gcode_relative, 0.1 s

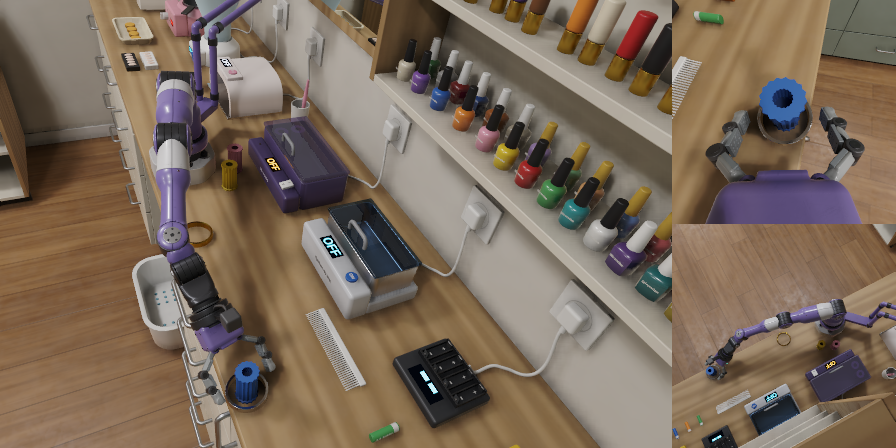R 400 -467 19, 69 -39 -61, -50 -87 0, 82. Camera 568 -830 742, -15 73 -67, 94 32 13

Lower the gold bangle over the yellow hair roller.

G91 G1 X-5.2 Y6.9 Z10.1 A0.7 B1.2 C0.0 S81.7
